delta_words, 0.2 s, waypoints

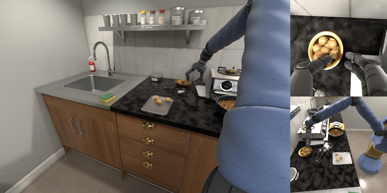R 396 359 1038, -18 92 34, 94 26 -22, 38, tips 0 -31 176, 15 30 179, -15 29 178. Base. Head -43 26. Camera 422, 0 44 90, 100 0 0

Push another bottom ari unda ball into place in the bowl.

R left 1 down 5 near 1 open 1t500500500i500500499m500501500 B500500500 E501501
